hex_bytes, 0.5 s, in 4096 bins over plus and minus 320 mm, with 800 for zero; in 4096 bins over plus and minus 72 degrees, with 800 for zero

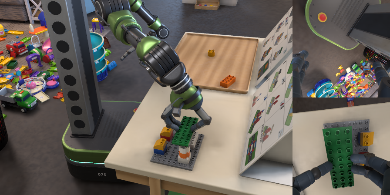R 75 647 785, -2 100 0, -94 -2 35, 32, tips 0 -24 128, 12 25 130, -12 24 130. L -130 920 1762, -50 86 -3, -80 -48 -37, 126, tips 0 75 145, 12 -74 147, -12 -74 147. Base. Camera 1478, -3 56 83, 100 6 0

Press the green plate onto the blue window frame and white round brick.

7F97FF8047F27F7800DD8800800800800800800800800800800800800800800800000800800800800800800800800800800800800
